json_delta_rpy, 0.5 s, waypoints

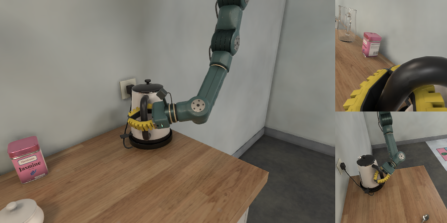R 423 -114 142, 66 -73 -15, -58 -63 51, 0. Base. Camera 738 407 422, -63 -67 -40, -71 70 -4

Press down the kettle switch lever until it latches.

{"arm": {"position": {"x": -3.6, "y": 18.0, "z": 18.2}, "rotation": {"roll": -2.3, "pitch": 0.6, "yaw": 7.4}}, "base": {"forward": 0.1, "left": 0.0, "turn_left": 0.0}}
